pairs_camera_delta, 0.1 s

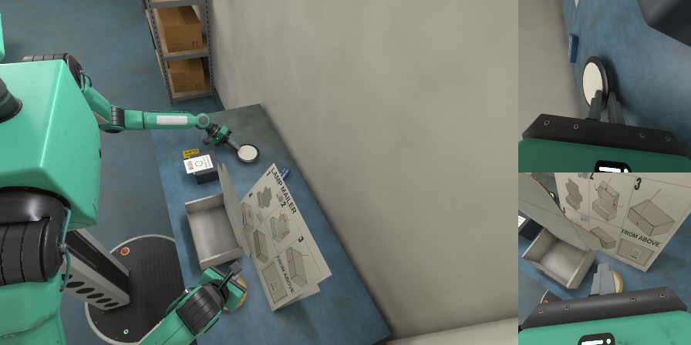R -65 288 775, 30 -1 95, 84 47 -26, 0. L -110 -116 1332, 75 59 31, -56 32 76, 11. Base. Camera 1039, 8 -59 -81

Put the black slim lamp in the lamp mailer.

R: position x=+0 y=+0 z=+0 | L: position x=+1 y=-2 z=-5 rotation rx=+0.2 ry=-0.5 rz=+0.4 grip=-11 | base forward=+0 left=+0 turn_left=+0.0
